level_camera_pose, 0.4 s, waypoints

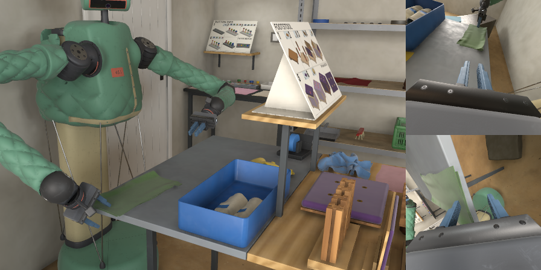R -310 596 1109, 39 71 59, -39 71 -59, 62. L -30 461 1584, -44 38 -81, -88 0 47, 18. Base. Camera 1385, 1 28 96, 100 -2 0
R422649527539571559461571441062 L492615646456538419412500547018 B500500500

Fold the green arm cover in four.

R422648526539570560462571441044
